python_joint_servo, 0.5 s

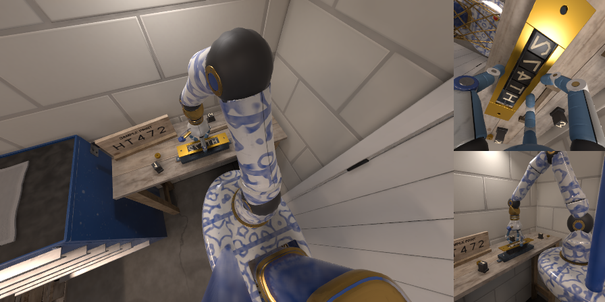R joints -15 18 0 123 0 40 15, 413 99 73, -1 0 -100, 100 0 -1, 58, tips 0 -53 147, 22 17 144, -25 17 145. Torso joints 541. Base. Camera 1 128 687, 45 -17 -88, -36 -93 0
arm.servo_j([-0.264, 0.306, 0.007, 2.148, 0.004, 0.700, 0.269])
arm.gripper.move(0.058)
arm.move_thumb(0.000, -0.053, 0.147)
arm.move_index(0.022, 0.017, 0.144)
arm.move_middle(-0.025, 0.017, 0.145)
torso.move(0.541)
base.move(0.000, 0.000, 0.000)

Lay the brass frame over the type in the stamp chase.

arm.servo_j([-0.280, 0.328, 0.002, 2.138, -0.020, 0.687, 0.290])
arm.gripper.move(0.043)
arm.move_thumb(0.001, -0.026, 0.142)
arm.move_index(0.021, 0.000, 0.140)
arm.move_middle(-0.026, 0.002, 0.142)
